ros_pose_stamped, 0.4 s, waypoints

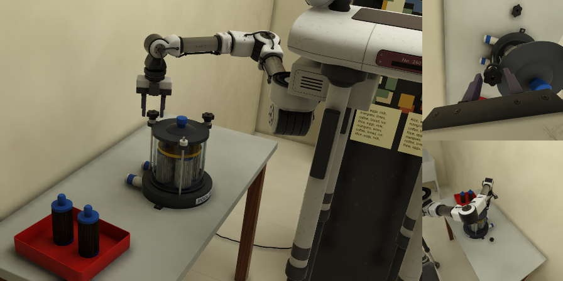R 702 -58 260, 1 0 -100, -88 -48 -1, 47. Base. Camera -6 1224 880, 32 -84 -43, -91 -40 9
pose: {position: {x: 0.7016, y: -0.0576, z: 0.2599}, orientation: {x: -0.859, y: 0.512, z: -0.007, w: 0.002}}
gripper: {position: 0.0470}
base: {forward: 0.0000, left: 0.0000, turn_left: 0.000}

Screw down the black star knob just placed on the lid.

pose: {position: {x: 0.7012, y: -0.0580, z: 0.2598}, orientation: {x: -0.998, y: 0.056, z: -0.007, w: -0.002}}
base: {forward: -0.0002, left: -0.0003, turn_left: 0.000}
